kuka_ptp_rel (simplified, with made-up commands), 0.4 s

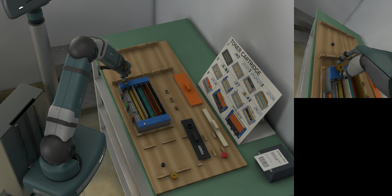R joints -94 42 98 2 0, 0 621 83, 0 0 -100, -7 100 0, 1, tips 1 35 124, 29 57 125, 6 45 69. Torso joints 674. Base. Camera 674 -641 1386, -29 65 -71, 92 40 0

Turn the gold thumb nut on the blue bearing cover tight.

GRIP(0.0)
SET_thumb({thumb_x 4.9, thumb_y -1.9, thumb_z -0.6})
SET_index({index_x -1.5, index_y 2.1, index_z 0.1})
